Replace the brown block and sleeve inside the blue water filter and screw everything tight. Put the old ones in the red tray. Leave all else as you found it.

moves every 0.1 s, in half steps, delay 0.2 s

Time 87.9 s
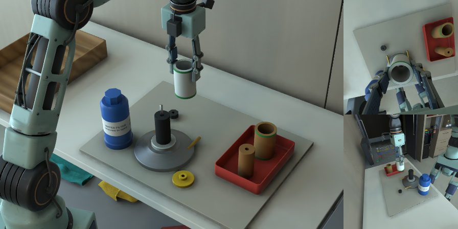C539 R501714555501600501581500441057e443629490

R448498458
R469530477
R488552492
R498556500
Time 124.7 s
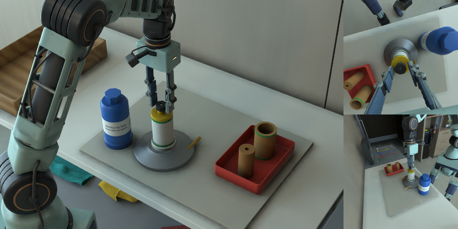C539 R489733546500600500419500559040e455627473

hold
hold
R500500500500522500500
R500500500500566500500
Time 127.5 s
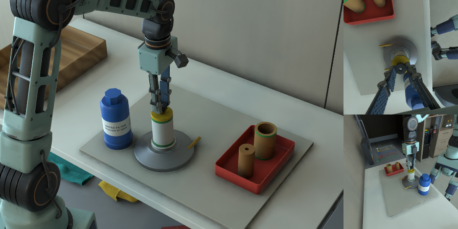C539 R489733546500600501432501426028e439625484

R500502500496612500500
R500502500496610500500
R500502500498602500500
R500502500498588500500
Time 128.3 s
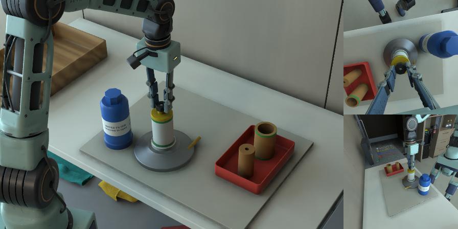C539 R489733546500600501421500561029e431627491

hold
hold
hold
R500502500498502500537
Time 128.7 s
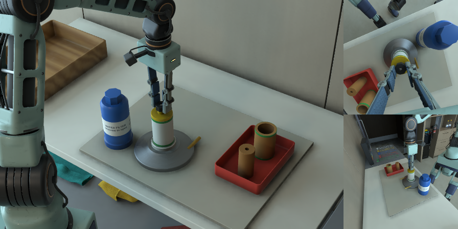C539 R489733546500600500427500569028e428628493

hold
hold
hold
hold
hold
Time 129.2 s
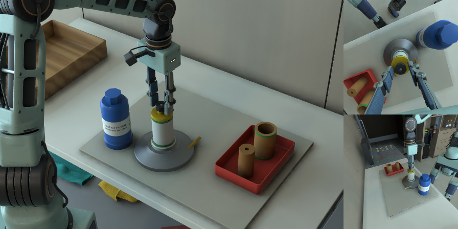C539 R489733546500600500428500569049e428628494

hold
R500492500
R500480500500496500500e492496494
R498466500502472500500e493492486
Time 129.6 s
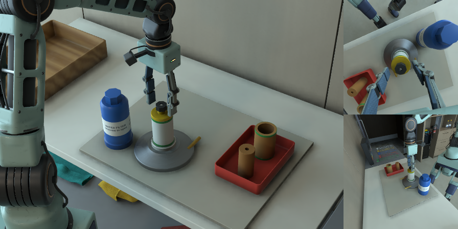C539 R489733546500600499428500569066e428628494

R498458502502442500500e501488476
R492462504500414500500
R484468507500394500500
R467476515500386500500
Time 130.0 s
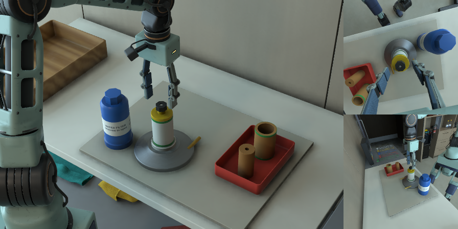C539 R489725546500600500410500545066e428626489

R451484522500386502500
R437492526500384502500
R433498529500386502500
R429504531502386502500
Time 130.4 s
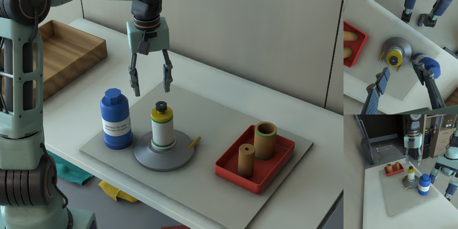C539 R480721550500600500408500461066e428624484

R431508531502386502500
R437510526500384502500
R447510522500388502500
R461508518500402502500
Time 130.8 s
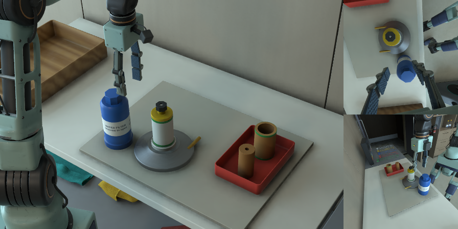C539 R466722556500600500462500408066e426623483

R472506511502420502500
R488504506502454502500
R498500500
R500500500
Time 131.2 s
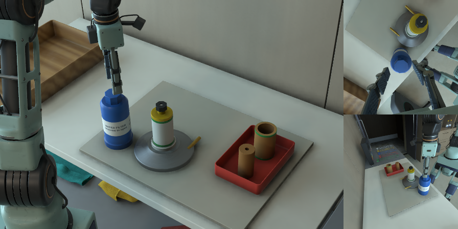C539 R457723560500600500539500408066e426623484

hold
R500502500
R498516498
R498534498
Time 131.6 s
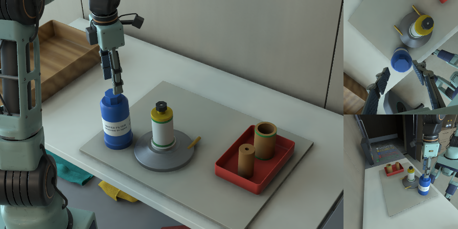C539 R457724560500600500541500409066e426623484

R498546498
R498544496
R498524498
R498508498
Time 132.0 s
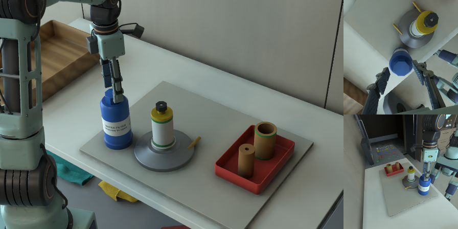C539 R456732560500600500541500409066e427624486

hold
hold
R500500502500500500460
R500500502500500500460
R500500500500500500460
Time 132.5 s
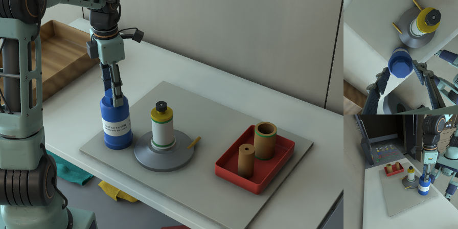C539 R456733559500600500541500409066e427624487

R500500500500500500460
R500500500500500500460
R500500500500500500490
R500498500500500500490
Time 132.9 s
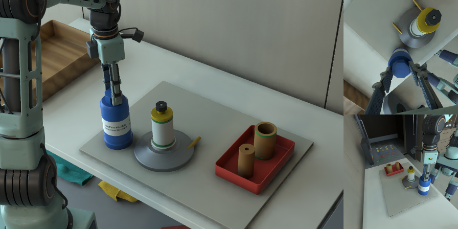C539 R456733559500600500541500409047e427624487

R500480500500500500490
R500456500500498500500
R506424498500480500500
R512396496500456500500
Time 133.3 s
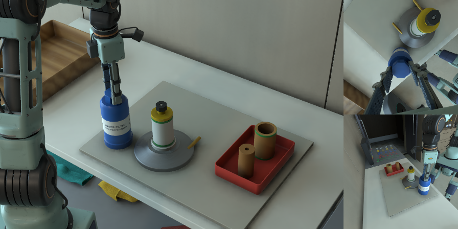C539 R456730559500600500541500409046e426624485

R524386491500424500500
R536386487500398500500
R549394482500388502500
R561404476500386502500
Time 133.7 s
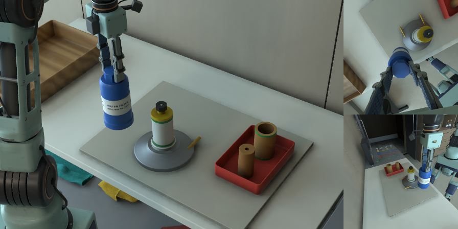C539 R459711558500600500568500427046e427622479

R575420471502388502500
R583436467502390500500
R585462467502388500500
R577490469500388500500
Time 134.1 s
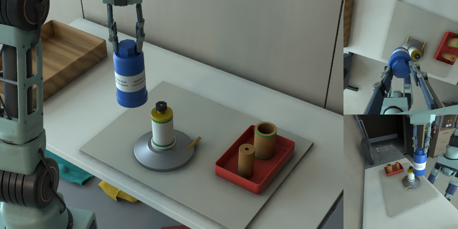C539 R474688552499600500599501515046e432621476

R553516480500408498500
R526530489500432498500
R506522496500462498500
R500508500
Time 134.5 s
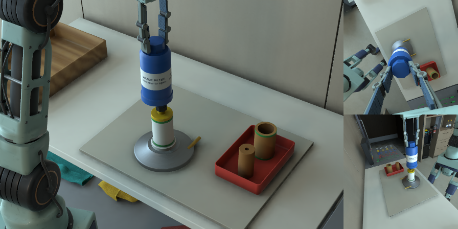C539 R488686546499600500567501575046e436622477

hold
hold
R500516500500482502500
R500536500502458502500
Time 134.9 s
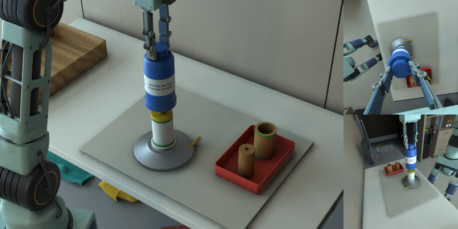C539 R489690546501600500553500585046e436622476

R500554500502430500500
R500562498500406500500
R498568498500394500500
R500566500502398502500
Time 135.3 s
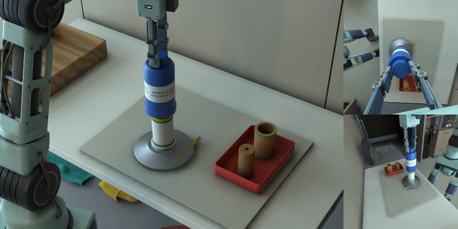C539 R489699546500600500515500599046e437622476

R500548498502424502500
R500530500500450500500
R498520500500464500500
R500518500500468500500
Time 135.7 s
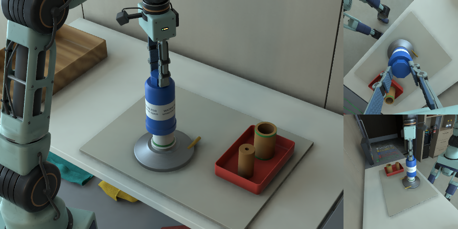C539 R489711546500600500455500589046e438622477

R502520498500468500500
R500520500500468500500e512502496
R498522500500470500500e531502485
R502522498500474500500e547504474
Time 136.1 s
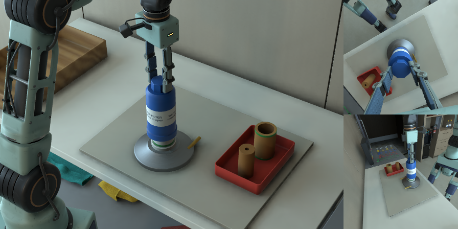C539 R489716546500600499431500572046e440623477

R502520498502478502500e551508472
R500520500502480502500e551512472
R498516502502486502500e539510480
R498514502e524506491
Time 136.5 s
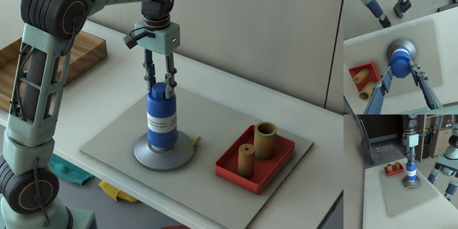C539 R489721546500600499419501559046e448624473

R498510500500498500500e512504498
hold
hold
R500502500500548500500
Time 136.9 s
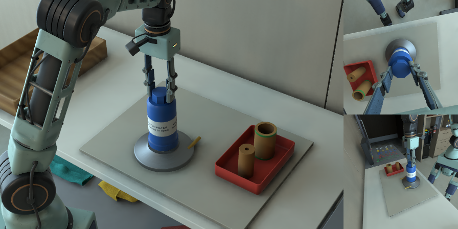C539 R489724546500600500415500553046e454626470

R500502502500594500500
R500502502500610500500
R500502502498608500500
R500504502498610500500
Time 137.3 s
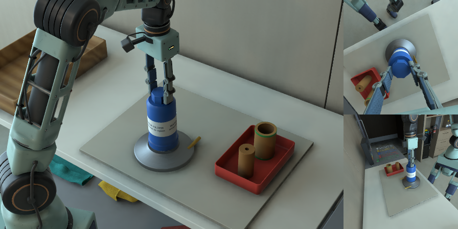C539 R489724546500600500439500580046e452625471

R500504500498612500500
R500504500498608500500
R500504502496610500500
R500504502496612500500
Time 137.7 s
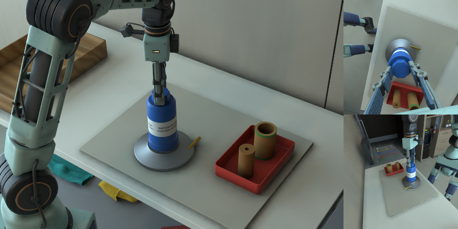C539 R489724546500600501528499596046e448624473

R500504500496610500500
R500504500496610502500
R500504500496612502500
R500504500496610502500
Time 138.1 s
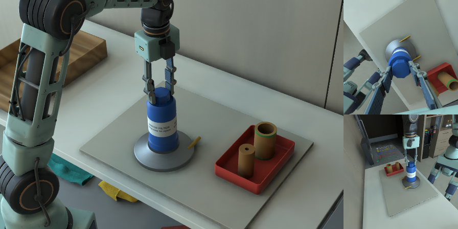C539 R489724546501600501586499552046e446624475

R500504500496610502500
R500504500498610502500
R500504500498610502500
R500504500498610502500e502502506
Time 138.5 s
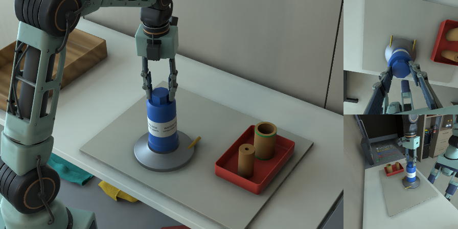C539 R489724546501600500595499470046e444624477

R500504500500612502500
R500504500500612500500
R500504500498610500500
R500504500498610500500
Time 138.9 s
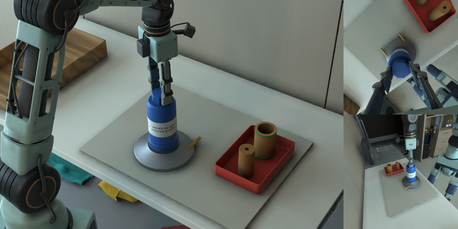C539 R489724546500600500540500408046e443624478

R500504500498610500500
R500504500498610500500
R500504502496612500500
R500504502496610500500
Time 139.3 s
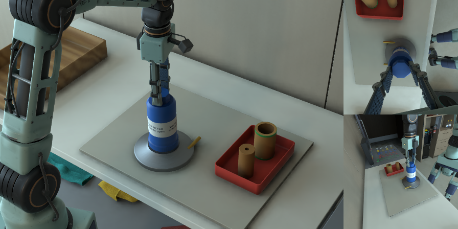C539 R489724546500600501458501409046e441624479

R500504502496610500500
R500504502498612502500
R500504502498604502500
R500504502498574502500
